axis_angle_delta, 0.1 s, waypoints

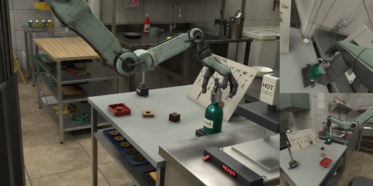R 757 204 218, 0 0 -100, 90 -44 0, 96, tips 19 -2 148, 31 114 150, 8 114 150, -13 48 79. Base. Camera 256 -1158 663, 11 94 -31, 99 -10 4

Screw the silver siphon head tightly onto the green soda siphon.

position: 3.0 1.3 1.0; rotation: 0.00 0.00 1.00 4.0; gripper: 9.7; thumb: 0.0 0.0 0.0; index: 0.0 0.0 0.0; middle: 0.0 0.0 0.0; ring: 0.0 0.0 0.0
base: 0.0 0.0 0.0
